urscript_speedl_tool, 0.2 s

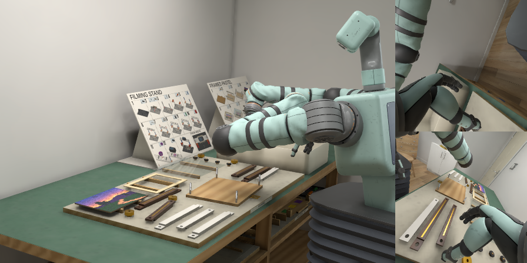R 214 452 1996, 19 97 -17, -67 0 -74, 70, tips 13 -2 104, 18 80 105, 3 81 105. L 370 450 1871, -19 97 16, -71 -2 -70, 70, tips 13 2 105, 18 -81 105, 4 -81 105. Base. Camera 560, 1 20 98, 100 -4 0

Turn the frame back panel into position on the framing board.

speedl(in_tool([-0.001, -0.014, 0.002, -0.01, 0.00, 0.00]), a=5) # right
rq_move(33) # right
set_thumb([0.000, 0.000, 0.000]) # right
set_index([0.000, 0.000, 0.000]) # right
set_middle([0.000, 0.000, 0.000]) # right
speedl(in_tool([-0.001, -0.013, 0.002, -0.01, 0.00, 0.00]), a=5) # left
rq_move(32) # left
set_thumb([0.000, 0.000, 0.000]) # left
set_index([0.000, 0.000, 0.000]) # left
set_middle([0.000, 0.000, 0.000]) # left
set_base([-0.007, 0.070, 0.08])
